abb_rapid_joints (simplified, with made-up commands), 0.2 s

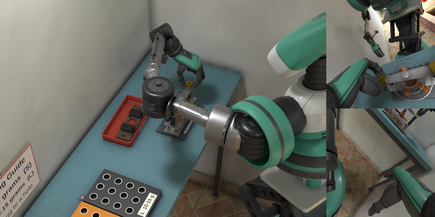R joints -41 43 3 136 43 -45 -24, 262 -200 693, 0 0 -100, 71 71 0, 96, tips 15 -12 123, 21 106 124, 4 106 125, -12 107 122, -28 104 102. L joints 99 30 -93 72 128 -88 -93, 508 81 919, 0 0 -100, 68 74 0, 24, tips 16 -26 125, 24 -65 126, 7 -66 125, -10 -43 56, -22 -42 51. Torso joints 214. Base. Camera -554 938 2123, 59 -41 -70, -57 -82 0
T_ROB_R: MoveAbsJ [-41.2,43.2,3.2,136.4,43.0,-44.7,-23.8], v10, fine, tool0;
T_ROB_R: g_MoveTo 96.0;
T_ROB_R: Set_thumb [15.0,-12.0,123.1];
T_ROB_R: Set_index [21.1,105.7,124.2];
T_ROB_R: Set_middle [4.0,106.3,125.3];
T_ROB_R: Set_ring [-12.5,106.7,121.6];
T_ROB_R: Set_little [-28.1,104.4,102.2];
T_ROB_L: MoveAbsJ [99.4,30.2,-92.9,71.6,127.8,-88.4,-92.6], v10, fine, tool0;
T_ROB_L: g_MoveTo 24.4;
T_ROB_L: Set_thumb [15.6,-26.3,124.9];
T_ROB_L: Set_index [23.6,-65.4,125.5];
T_ROB_L: Set_middle [6.6,-66.1,125.2];
T_ROB_L: Set_ring [-10.5,-42.7,56.0];
T_ROB_L: Set_little [-22.1,-41.7,50.5];
Set_torso [214.4];
Set_base [0.0,0.0,0.0];

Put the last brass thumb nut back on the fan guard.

T_ROB_R: MoveAbsJ [-41.4,43.2,3.3,136.4,43.1,-44.6,-23.8], v10, fine, tool0;
T_ROB_R: Set_thumb [14.9,-12.0,123.1];
T_ROB_R: Set_middle [3.9,106.3,125.3];
T_ROB_R: Set_ring [-12.6,106.7,121.6];
T_ROB_R: Set_little [-28.2,104.3,102.2];
T_ROB_L: MoveAbsJ [101.1,40.6,-95.0,86.0,125.2,-69.4,-67.2], v300, fine, tool0;
T_ROB_L: g_MoveTo 26.1;
T_ROB_L: Set_thumb [15.3,-25.8,124.0];
T_ROB_L: Set_index [23.6,-66.7,125.4];
T_ROB_L: Set_middle [6.5,-66.5,125.3];
T_ROB_L: Set_ring [-10.7,-43.0,56.0];
T_ROB_L: Set_little [-21.8,-41.7,50.4];
Set_base [0.1,-0.1,0.0];
